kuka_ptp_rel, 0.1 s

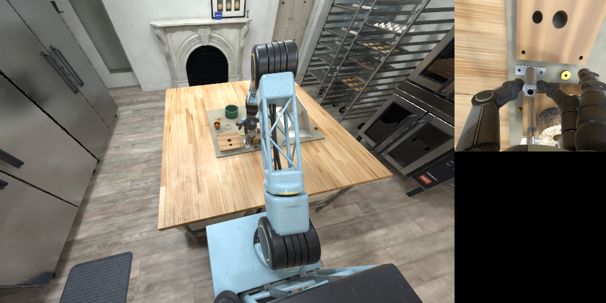R joints 5 45 -8 96 9 40 -20, 755 -136 1010, 0 0 -100, 100 4 0, 23, tips 0 -24 176, 30 100 175, 0 22 178, -30 101 174. Torso joints 648. Base. Camera 15 186 1794, 62 -14 -77, -22 -98 0

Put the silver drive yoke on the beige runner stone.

PTP_REL {A1 -0.08, A2 -0.78, A3 -0.12, A4 -0.14, A5 -0.17, A6 0.94, A7 0.14}
GRIP(8.1)
